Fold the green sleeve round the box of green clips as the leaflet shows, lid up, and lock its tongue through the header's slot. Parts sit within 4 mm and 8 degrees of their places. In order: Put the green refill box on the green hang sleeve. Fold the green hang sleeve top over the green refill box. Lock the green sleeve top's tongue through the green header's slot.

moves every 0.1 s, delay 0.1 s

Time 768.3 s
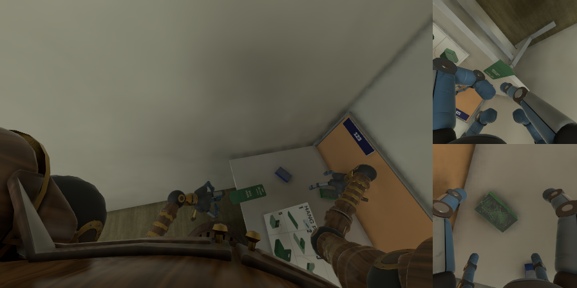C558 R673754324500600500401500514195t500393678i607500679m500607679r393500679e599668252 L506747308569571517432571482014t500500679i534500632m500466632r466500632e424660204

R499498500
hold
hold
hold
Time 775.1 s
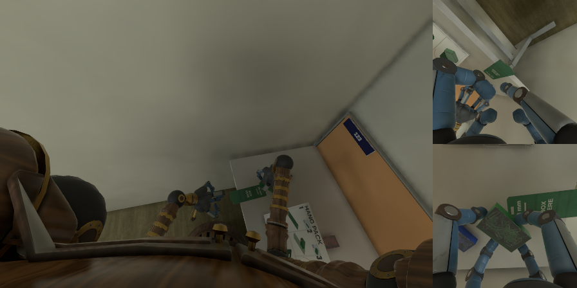C558 R579752334500600500424500565091t500440679i540500678m500549679r468500674e554675234 L506747308569571517432571482014t500500679i534500632m500466632r466500632e425660204

R453507483500532501500i490501497m504479493r503499499
R462507484500528501500e467493485
R470505486500523500500
R478503489500517500500
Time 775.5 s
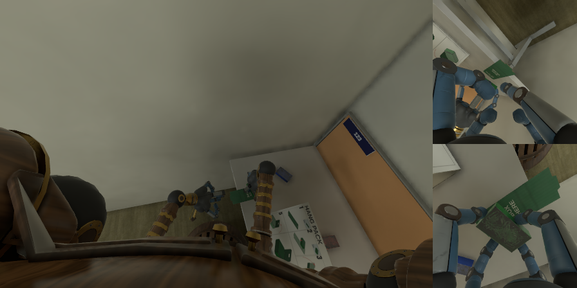C558 R560755327500600500461500592091t500440679i541500678m501549679r469500674e540672227 L506747309569570517432571482014t500500679i534500632m500466632r466500632e425660205

R486502493500511500500
R494501496500506500500
hold
hold
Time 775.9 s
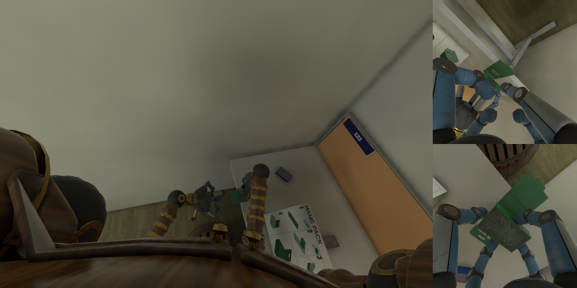C558 R555756325500600500476500597091t500440679i541500678m501549679r469500674e534670224 L506747309569570517432571482014t500500679i534500632m500466632r466500632e425660205

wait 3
R501500499
hold
R501500498
hold
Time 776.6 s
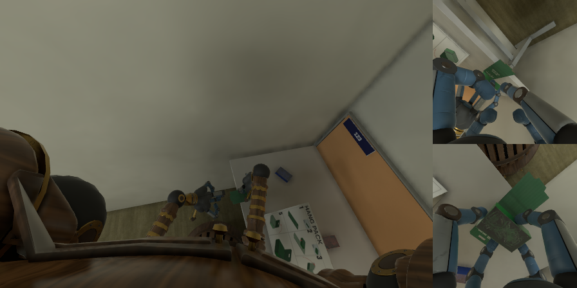C558 R555756325500600500475500597091t500440679i541500678m501549679r469500674e534670224 L506747309569570517432571482014t500500679i534500632m500466632r466500632e425660205

hold
hold
R501506500
R502512500
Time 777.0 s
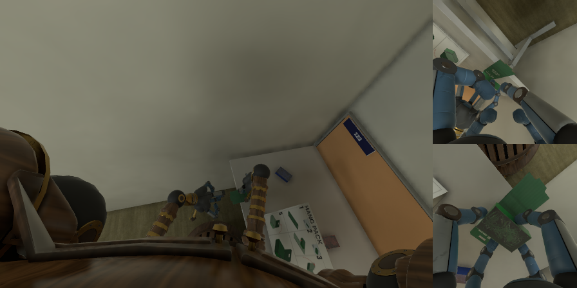C558 R555756324500600500475500597091t500440679i541500678m501549679r469500674e534670224 L506747309569570517432571482014t500500679i534500632m500466632r466500632e425660205

R503516499
R502516499
R501514499
R501511499i490501497r503498499
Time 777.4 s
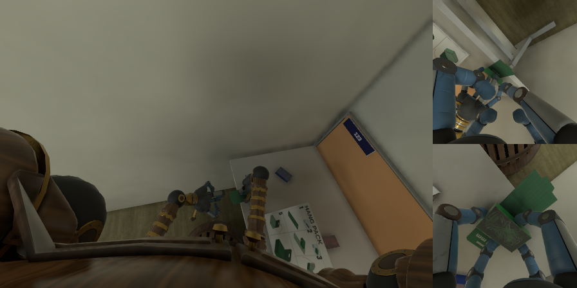C558 R556763324500600499475501597091t500440679i541500678m501549679r469500674e535671225 L506747309569571517432571482014t500500679i534500632m500466632r466500632e425660205

R501507499
R500504500
hold
R500500499
